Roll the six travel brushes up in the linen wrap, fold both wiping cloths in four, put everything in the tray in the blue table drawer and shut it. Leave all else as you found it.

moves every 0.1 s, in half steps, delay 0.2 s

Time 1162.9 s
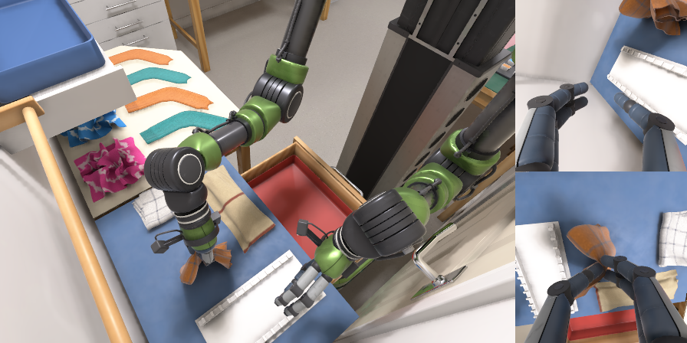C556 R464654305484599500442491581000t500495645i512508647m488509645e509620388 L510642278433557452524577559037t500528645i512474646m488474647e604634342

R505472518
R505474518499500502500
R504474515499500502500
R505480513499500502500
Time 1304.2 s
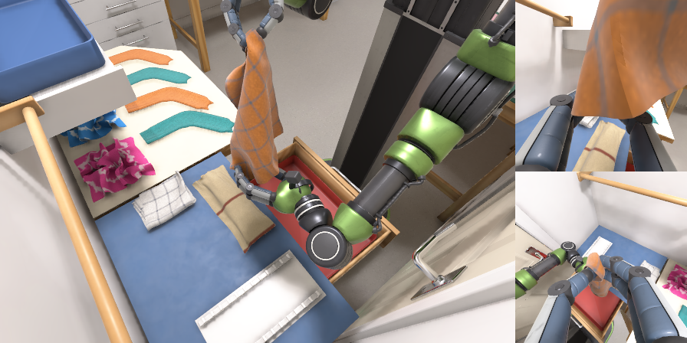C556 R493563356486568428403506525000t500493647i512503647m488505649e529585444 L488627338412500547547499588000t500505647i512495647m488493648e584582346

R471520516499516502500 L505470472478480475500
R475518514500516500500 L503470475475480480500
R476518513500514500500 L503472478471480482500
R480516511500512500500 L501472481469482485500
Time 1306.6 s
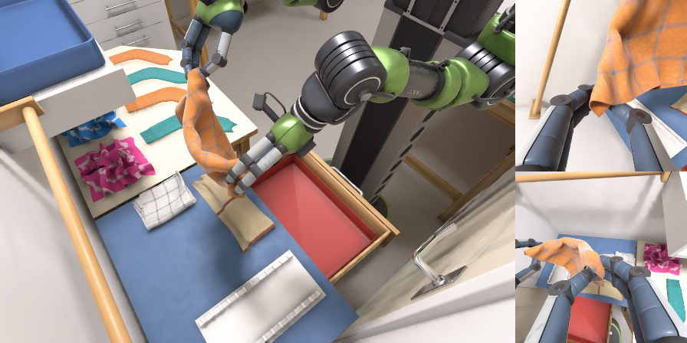C556 R468585363457568441423507564000t500493647i512504647m488505649e540587455 L488600315427546450516583554000t500505647i512495647m488493648e603587364

R481534492499512502500 L497458490478512487500
R481532492500512500500 L497460490478512487500
R483530493500512500500 L497462490478510489500
R487522494 L497470493483508493500
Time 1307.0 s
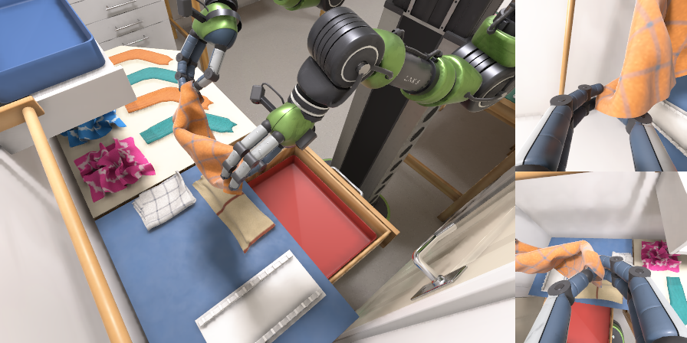C556 R464591362452568444428507569000t500493647i512504647m488505649e541587455 L487593313427544448526589538000t500505647i512495647m488493648e598586363

R491516496500506500500 L498478496487506494500
L501488498
hold
hold
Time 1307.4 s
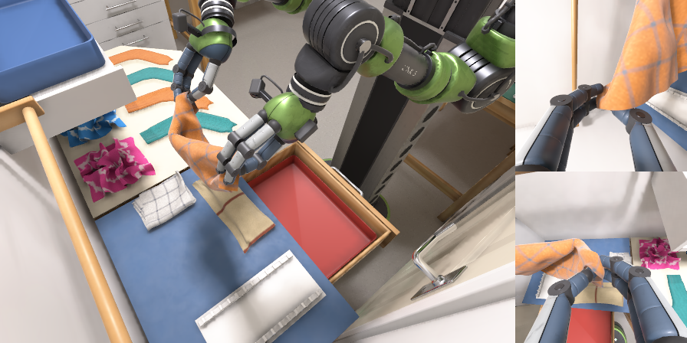C556 R461596361449568447432507573000t500493647i512504647m488505649e540587455 L486587311426542447533591526000t500505647i512495647m488493648e595586362

hold
L502498501
hold
hold
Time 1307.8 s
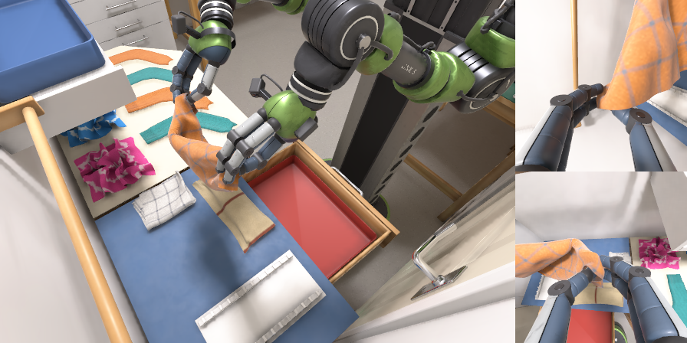C556 R461596360449568448433507574000t500493647i512504647m488505649e540587455 L486587311426542447534591525000t500505647i512495647m488493648e594586362

hold
hold
hold
hold
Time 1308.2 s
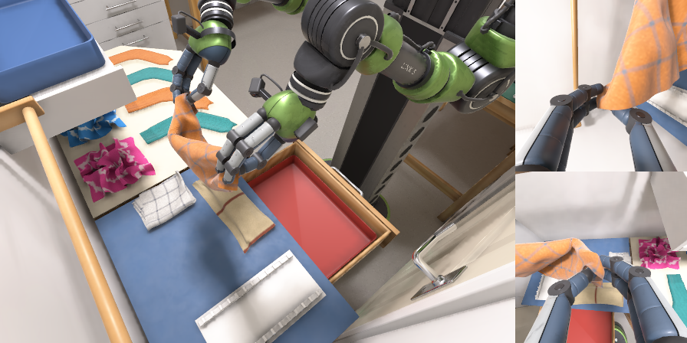C556 R461596360449568447433507574000t500493647i512504647m488505649e540587455 L486587311426542447534591525000t500505647i512495647m488493648e594586362

hold
hold
hold
hold
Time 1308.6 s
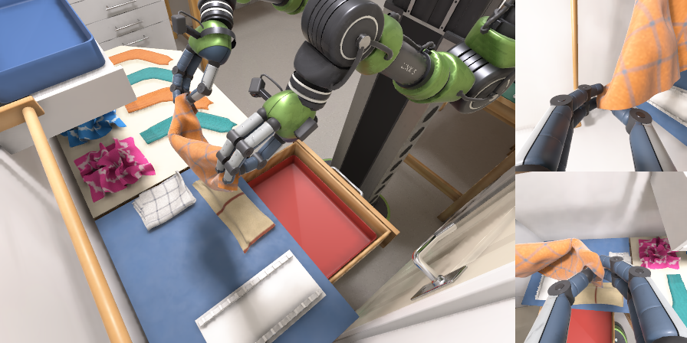C556 R461596360449568447433507574000t500493647i512504647m488505649e540587455 L486587311426542447534591525000t500505647i512495647m488493648e594586362

hold
hold
hold
hold
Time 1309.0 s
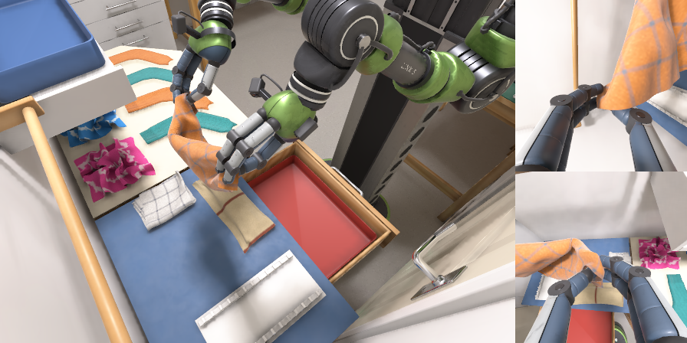C556 R461596360449568447433507574000t500493647i512504647m488505649e540587455 L486587311426542447534591525000t500505647i512495647m488493648e594586362

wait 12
Ri500490495m500485493
Rt500508495i500497497m500493495
Rt500491498i500513499m500510498
Rt500482499i500523500m500517498
Rt500475500i500523501m500524499
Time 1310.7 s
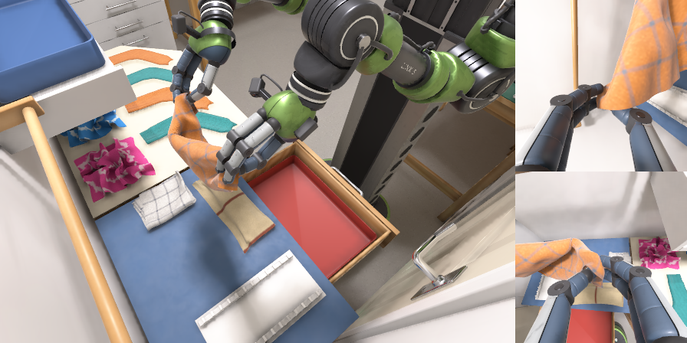C556 R461596360449568447433507574000t500493646i512504646m488506648e540587455 L486587311426542447534591525000t500505647i512495647m488493648e594586362

Ri500518501m500519500
Rt500490500
Rt500497500
hold
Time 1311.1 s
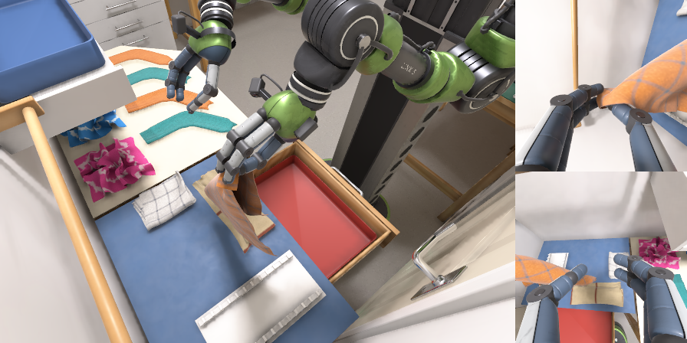C556 R461596360449568447433507574041t500470645i512528647m488528646e540587455 L486587311426542447534591525000t500505647i512495647m488493648e594586362

hold
hold
hold
hold
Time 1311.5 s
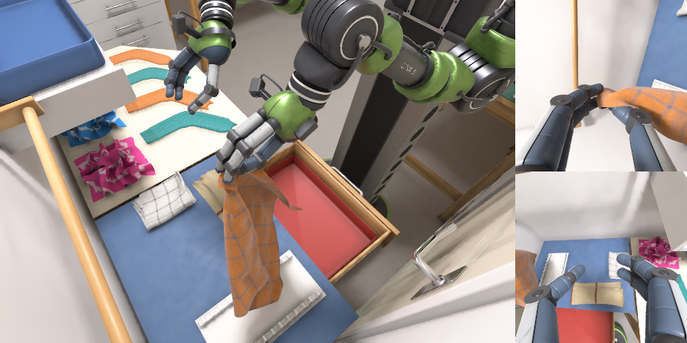C556 R461596360449568447433507574045t500468645i512530647m488531647e540587455 L486587311426542447534591525000t500505647i512495647m488493648e594586362

hold
hold
hold
hold
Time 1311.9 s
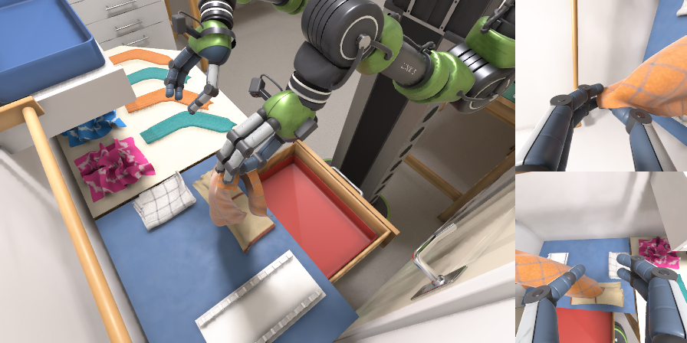C556 R461596360449568447433507574045t500468645i512530647m488531647e540587455 L486587311426542447534591525000t500505647i512495647m488493648e594586362

R504500508500502500500 L499494504
R508502516500506500500 L497488508
R512502528500510500500 L492482514
R516502536499514502500 L491476520
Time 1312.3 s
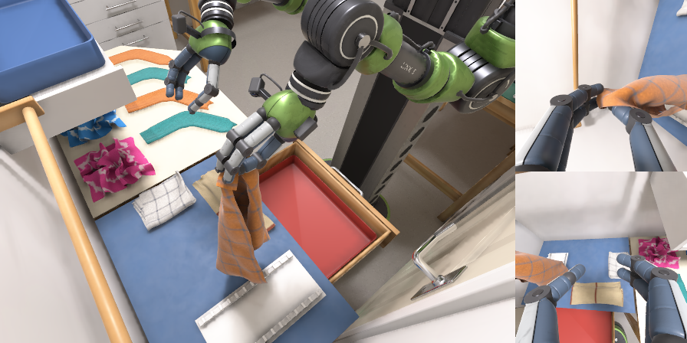C556 R461596361448568448434507575045t500468645i512530647m488531647e541587456 L486586312426542447534591525000t500505647i512495647m488493648e594586362

R518504544499516502500 L487472525
R520506548500518500500 L486468527
R519506550500518500500 L484468526
R520506548502518501500 L484468526
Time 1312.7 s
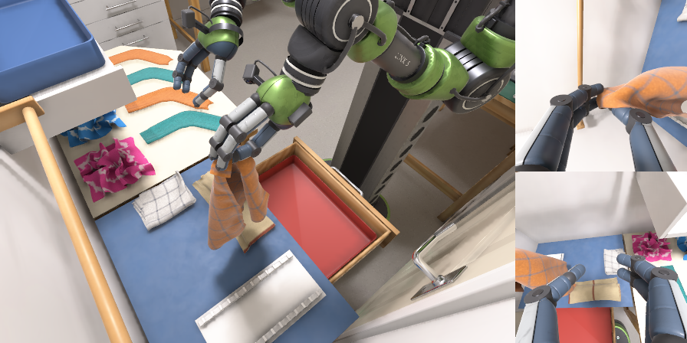C556 R463597368444568452440507580045t500468645i512530647m488531647e546586460 L484582315426542447534591525000t500505647i512495647m488493648e591586361

R518504547502518501500 L485470524
R519504543500516500500 L487472522
R515504535500514500500 L490478517
R512502525 L492482514
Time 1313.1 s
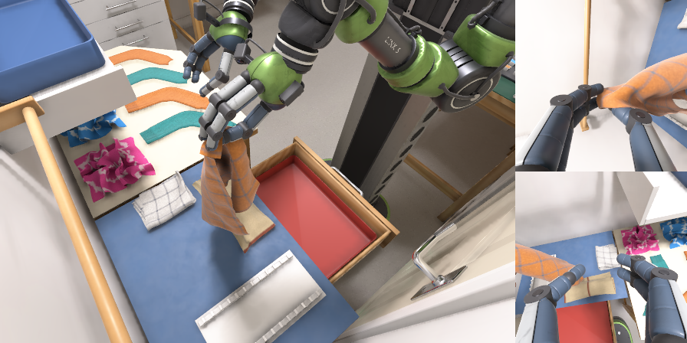C556 R466598377439568460450506587045t500468645i512530647m488531647e556584468 L480576320426542447534591525000t500505647i512495647m488493648e585585361

R507500515500506500500
hold
hold
hold
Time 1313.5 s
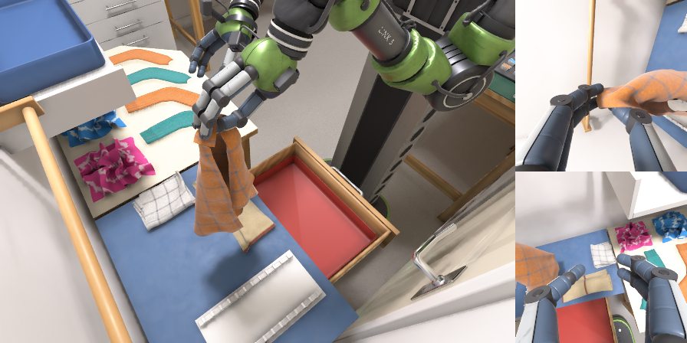C556 R467599381437568463454507589045t500468645i512530647m488531647e559583470 L479574321426542447534591525000t500505647i512495647m488493648e583584361

hold
hold
L504498501
hold
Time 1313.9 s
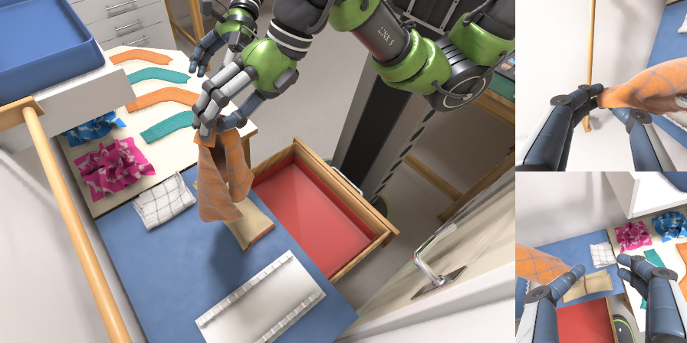C556 R467599381437568463455507589045t500468645i512530647m488531647e559583471 L479574321426542447534591525000t500505647i512495647m488493648e583584361

hold
L503500500
hold
hold
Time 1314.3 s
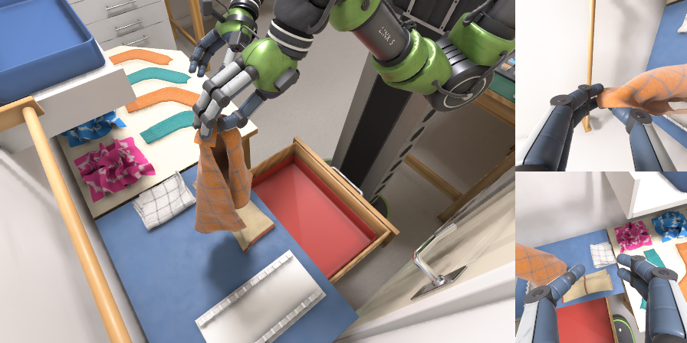C556 R467599381437568463455507589045t500468645i512530647m488531647e559583471 L479574321426542447534591525000t500505647i512495647m488493648e583584361

hold
hold
hold
hold
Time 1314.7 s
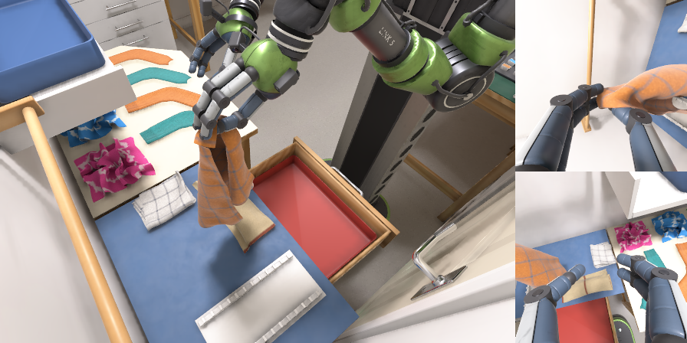C556 R467599381437568463455507589045t500468645i512530647m488531647e559583471 L479574321426542447534591525000t500505647i512495647m488493648e583584361

hold
hold
hold
hold
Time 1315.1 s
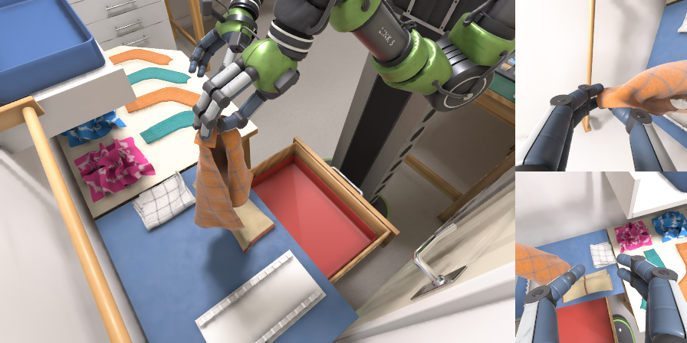C556 R467599381437568463455507589045t500468645i512530647m488531647e559583471 L479574321426542447534591525000t500505647i512495647m488493648e583584361

hold
hold
hold
hold
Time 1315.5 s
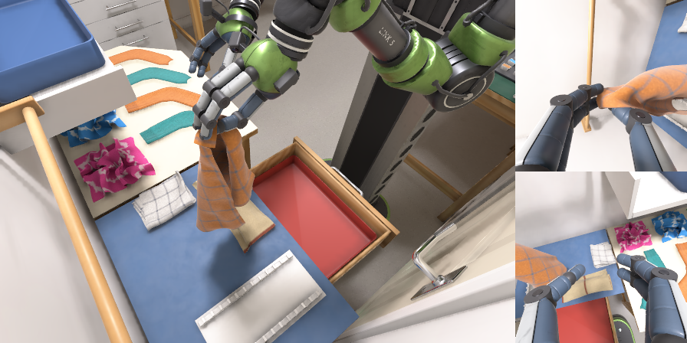C556 R467599381437568463455507589045t500468645i512530647m488531647e559583471 L479574321426542447534591525000t500505647i512495647m488493648e583584361

hold
hold
hold
hold
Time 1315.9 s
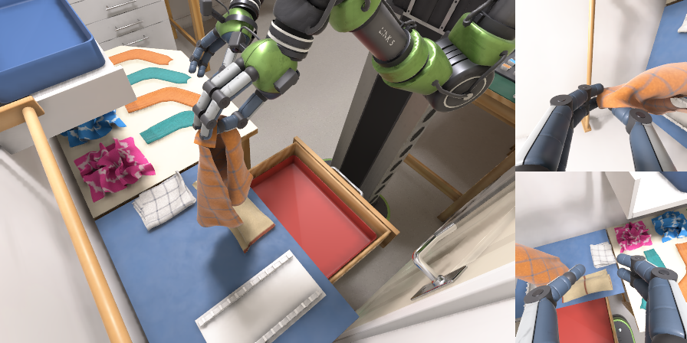C556 R467599381437568463455507589045t500468645i512530647m488531647e559583471 L479574321426542447534591525000t500505647i512495647m488493648e583584361

hold
hold
hold
hold
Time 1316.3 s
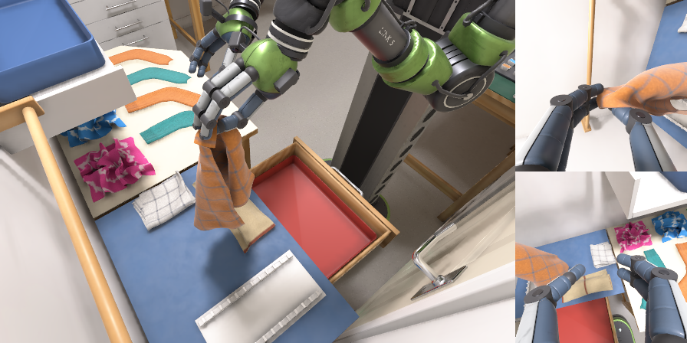C556 R467599381437568463455507589045t500468645i512530647m488531647e559583471 L479574321426542447534591525000t500505647i512495647m488493648e583584361

hold
hold
hold
hold
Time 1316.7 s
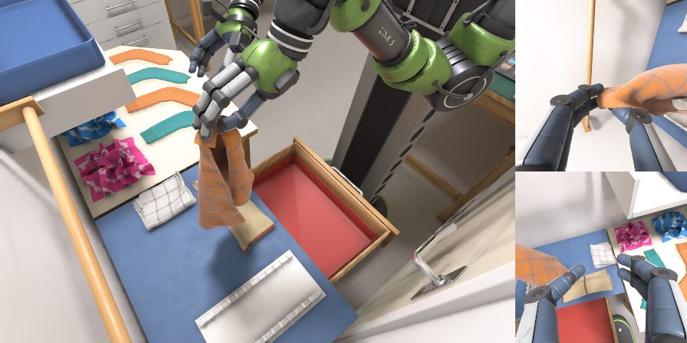C556 R467599381437568463455507589045t500468645i512530647m488531647e559583471 L479574321426542447534591525000t500505647i512495647m488493648e583584361

hold
hold
hold
hold
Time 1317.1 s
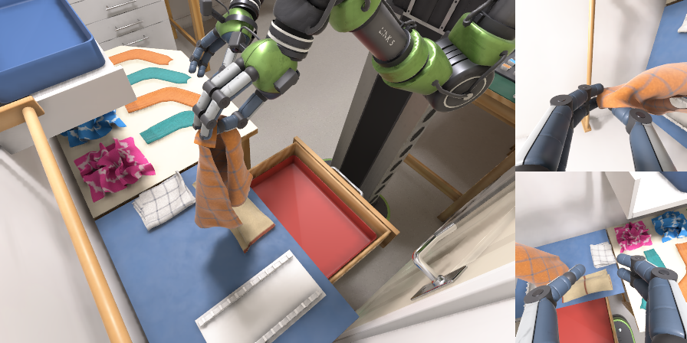C556 R467599381437568463455507589045t500468645i512530647m488531647e559583471 L479574321426542447534591525000t500505647i512495647m488493648e583584361

hold
hold
hold
hold
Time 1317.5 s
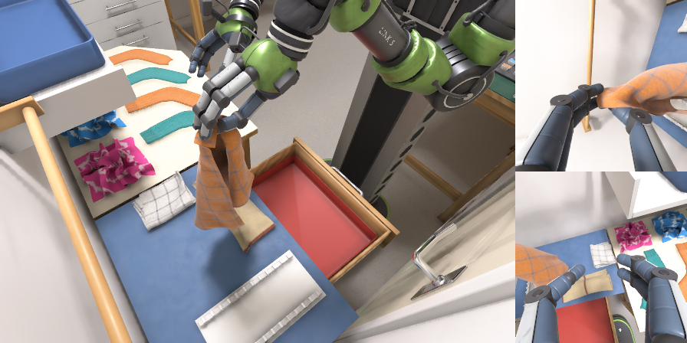C556 R467599381437568463455507589045t500468645i512530647m488531647e559583471 L479574321426542447534591525000t500505647i512495647m488493648e583584361

hold
hold
hold
hold
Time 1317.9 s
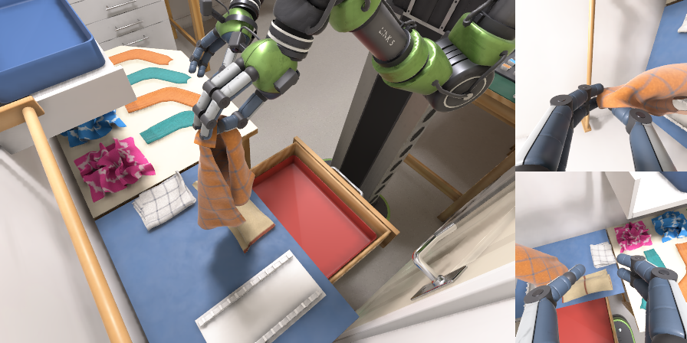C556 R467599381437568463455507589045t500468645i512530647m488531647e559583471 L479574321426542447534591525000t500505647i512495647m488493648e583584361

hold
hold
hold
hold
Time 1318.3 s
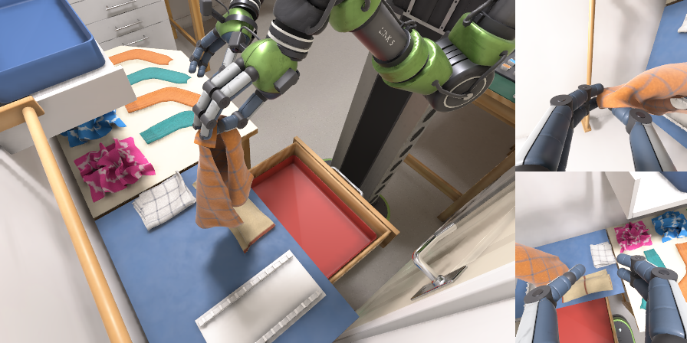C556 R467599381437568463455507589045t500468645i512530647m488531647e559583471 L479574321426542447534591525000t500505647i512495647m488493648e583584361

hold
hold
R508500499498494503500t500505500i500494500m500495500
R515502493497490505500
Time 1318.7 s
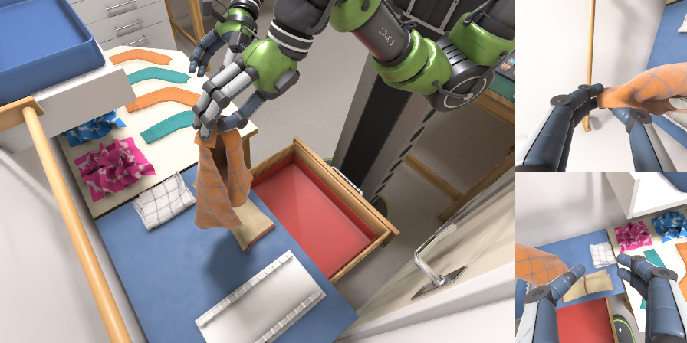C556 R467599381437568463455507589045t500468645i512530647m488531647e559583471 L479574321426542447534591525000t500505647i512495647m488493648e583584361

R524506487493482510500t500505500m500495500
R530508482490476510500t500505500i500496500m500495500
R537512479488470514500t500503499i500497499m500498499
R539512476487466515500t500507498i500494498m500495499
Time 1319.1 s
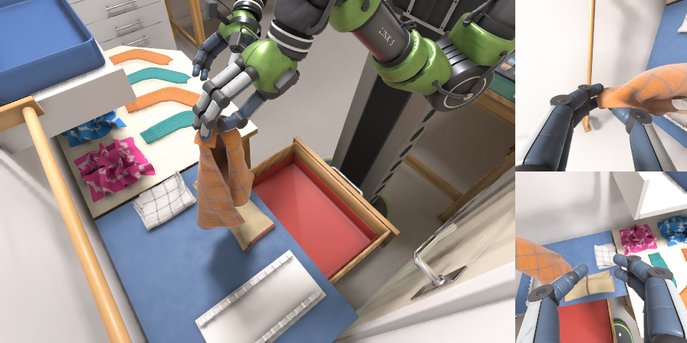C556 R470599379438565456448507585035t500474645i512525647m488526646e560583472 L479574321426542447534591525000t500505647i512495647m488493648e583584361

R540514474487464515500t500502500i500498500m500499500
R540514474487464515500t500505499i500496499m500496499
R537512475487466515500t500498501i500502501m500500501
R540512474485466514500
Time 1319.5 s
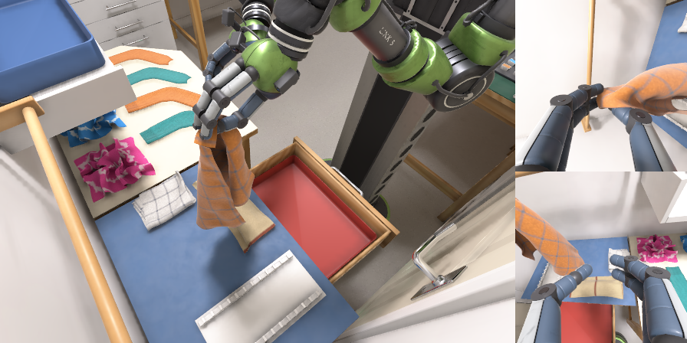C556 R478602374444554437428508569026t500479645i512521646m488522646e564582473 L479574321426542447534591525000t500505647i512495647m488493648e583584361

R540512474485466514500
R540512472485464514500
R541512466486466517500
R543514457486468517500
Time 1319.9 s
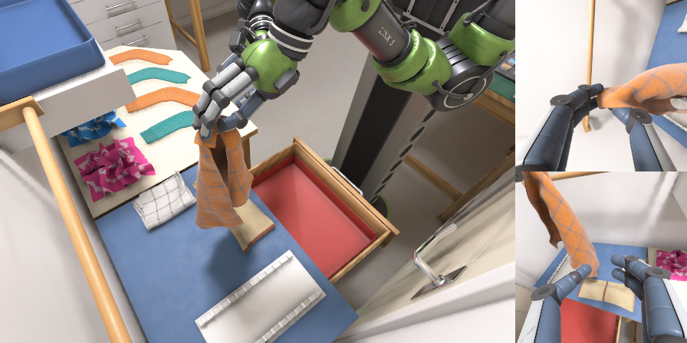C556 R485604368455543422415506552028t500477645i512522647m488522647e564582473 L479574321426542447534591525000t500505647i512495647m488493648e583584361

R544516445486476517500
R539514434485484514500
R533512425486498512500
R527510421489510509500
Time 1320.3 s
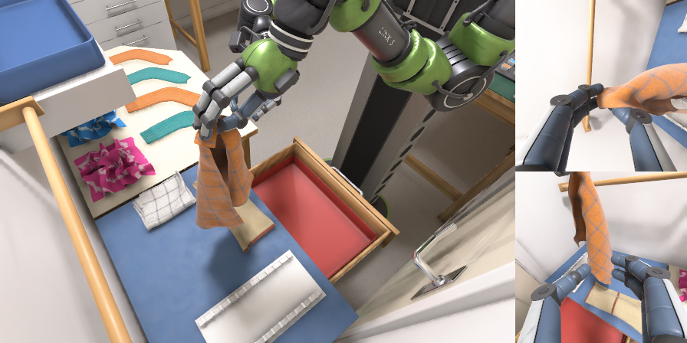C556 R492606360464532412408501538028t500477645i512522647m488522647e561583472 L479574321426542447534591525000t500505647i512495647m488493648e583584361

R523510418488518506500
R520508419489522505500
R518508422489522505500
R516506428492522504500
